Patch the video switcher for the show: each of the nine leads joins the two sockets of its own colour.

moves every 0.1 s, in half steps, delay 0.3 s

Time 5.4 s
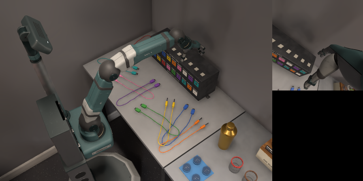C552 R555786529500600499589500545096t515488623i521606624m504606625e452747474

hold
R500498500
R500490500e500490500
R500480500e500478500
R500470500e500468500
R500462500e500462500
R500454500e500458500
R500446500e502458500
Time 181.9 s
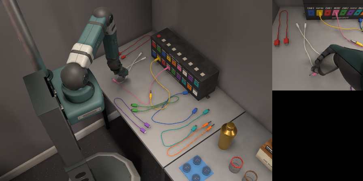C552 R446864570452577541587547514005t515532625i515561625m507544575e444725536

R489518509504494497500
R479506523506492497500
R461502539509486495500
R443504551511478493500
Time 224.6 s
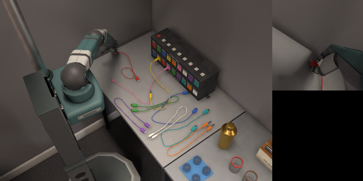C552 R440867630523597504483500599006t515532624i516562625m507545564e428752539

R472378464479548536500t502514496i502487496
R471378462478550533500t502516495i502485495
R471380460476552531500t502518494i502483494
R471380460476554529500
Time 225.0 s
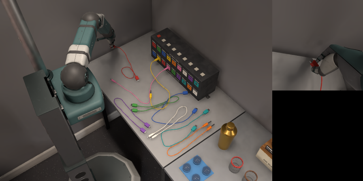C552 R434843623501599490510510599006t515532624i516562625m507545563e427723540

R473384460476556527500
R482406455475562525500
R492436451471570524500
R509476445467582522500
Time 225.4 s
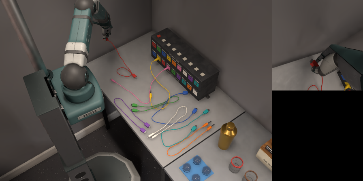C552 R427818614473594479542531585006t515532624i515562625m507545563e425700534

R522506440463592519500
R526524437462598513500
R527528435463598507500
R527530433462598501500
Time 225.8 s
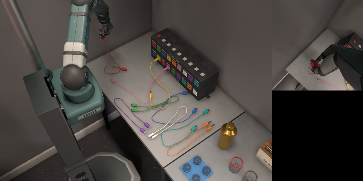C552 R426810604450584482570552548006t515532624i515562625m507545563e426693530

R525528433460596497500
R523528434459594491500
R522530436460590485500
R528542437462582483500
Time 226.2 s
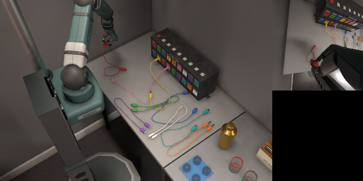C552 R432816589440580503575558467006t515532624i515562625m507545563e430695530

R538556436466572481500
R552572438472562484500t504517495
R562584440477554487500
R566590440479550487500
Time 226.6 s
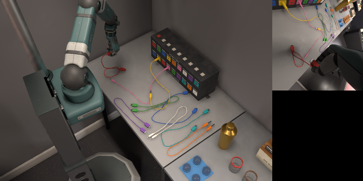C552 R440825576456589513544534417006t515532624i515562625m507545563e434702533

R564590440479550487500
R564590440479550487500
R564590442479550487500
R564590442477550487500
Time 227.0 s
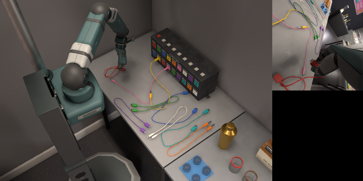C552 R455844562470595512509516402006t516532624i515562625m507545563e446717534

R562588445477548487500
R546572460483536490500
R525548477491520493500
R509524491497508496500
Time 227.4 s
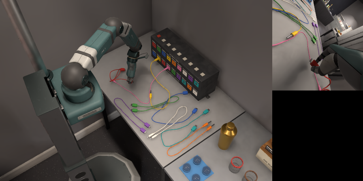C552 R470864549482598505473500404006t516532624i515562625m507545563e458739531

R500508498500502498500t501515495i502486495
Rt500509497i501491497
Rt500508498i501493498
hold
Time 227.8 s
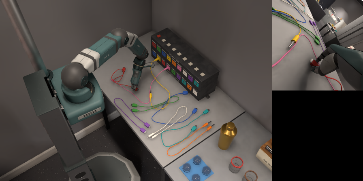C552 R474871546486599502464497407006t516532624i515562625m507545563e461747528

Rt501505499i501496499
Rt500501500i500499500
R502498500t500498500i500502500
Rt501496500i500504500
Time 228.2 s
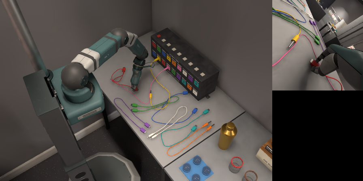C552 R473871546486599502464497407007t515531624i515562625m507545563e461747528

R502486500t501492500i500508500m500500502
R504462501500502500500t500493500m500499505
R504442499m500499509
R498440498i500501500m500499508
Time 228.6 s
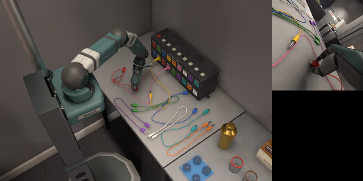C552 R474869546486599503464497407013t516527625i515567626m507545563e461746528

R494454499498498502500m500500506
R496476501m500500502
R500494500500500500500m500500502
hold
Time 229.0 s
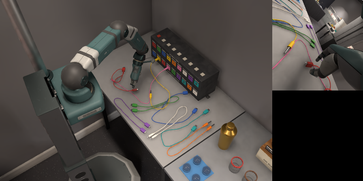C552 R474858546486599502464497407019t516523625i515571626m507543572e461734529

hold
R484494512514484502500t500505500i500494500
R468488526532468502500
R453482538544452502500t500505500i500494500
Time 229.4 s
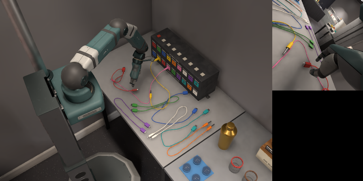C552 R474857546486599502464497407020t516522625i515571626m507543574e461733529

R446478545552440501500i500497499
R445480549555434499500t500506498i501493498m500500498
R447486550553432497500t500501499i500498499m499500500
R449502550549428494500t500504499i500495499m500500499
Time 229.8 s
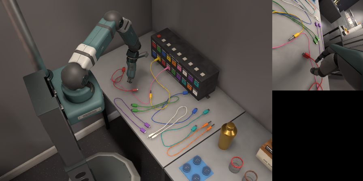C552 R464854555480594526497526404011t516528625i515565626m507543574e454718531

R453520550543426493500t500503499i500496499m500500497
R455536551539424491500
R455546551536428489500i500498500m500500497
R455554549526442489500t499496502i499506502m500500502
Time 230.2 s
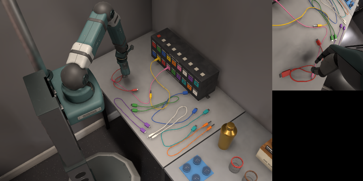C552 R452854566463582543544556430004t516532623i516559624m506543572e445711533

R456558543515460492500t499496502
R466548530508478497500
R480532518t500505500i501496500m500500503
R493514507t500506500i501495500
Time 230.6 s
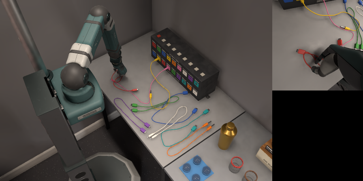C552 R442864576450577539571562468007t515530624i515562625m507543572e439722537

R500504502500500500500t500506500i500495500
Rt500505500i500495500
R500500500t500504500i500495500
Rt500504500i501495500
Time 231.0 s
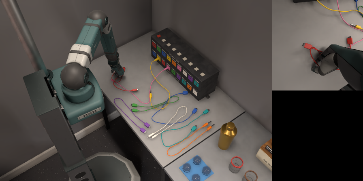C552 R439868579449577538573562471002t515534624i516559625m507543574e437726539

Rt500504500i501495500
Rt500505500
Rt500503499i500496499m500500499
Rt500508497i501491497m500500497
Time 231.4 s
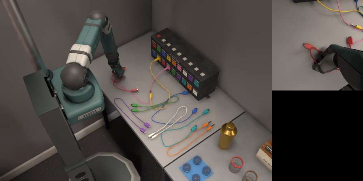C552 R439868579449577538573562472000t515539625i517554626m507543575e437726539

hold
Rm500500497
Rm500500497
Rm500500497
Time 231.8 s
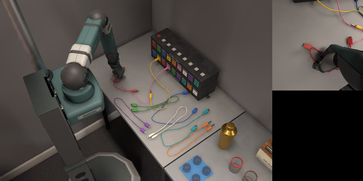C552 R439868579449577538573562471000t515541624i517551626m507543572e437726539

Rm500500497
Rm500500497
R495498507504492499500m500500497
R488496517511484495500m500500497
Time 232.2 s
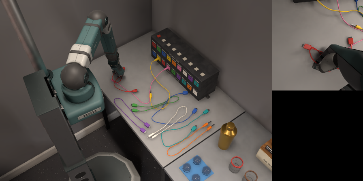C552 R439868579449577538573562471000t515542624i517551626m507543569e437726539

R481492524517476492500m500501498
R474490529522470489500
R472490533524468489500m500501499
R474492533524468487500
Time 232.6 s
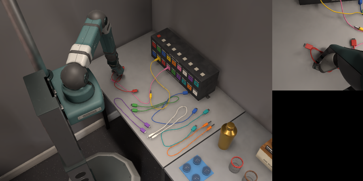C552 R437868582448576538577561484000t515542624i517551626m507544565e435726539

R474492533524468487500
R472492533522470485500
R474496533522470485500
R474500533524470483500
